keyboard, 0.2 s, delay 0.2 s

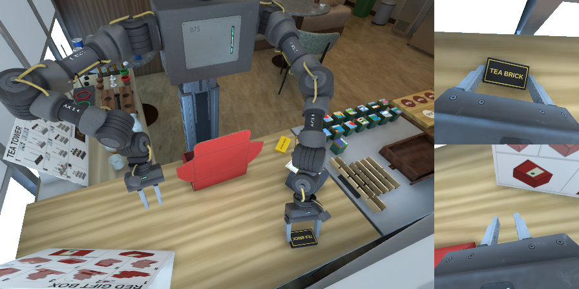R -205 666 343, 17 88 -43, -93 0 -37, 32. L 295 767 275, 7 87 -49, -99 0 -14, 90. Base. Camera 787, 0 74 67, 100 -1 0

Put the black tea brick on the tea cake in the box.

L> a1 r35 x5
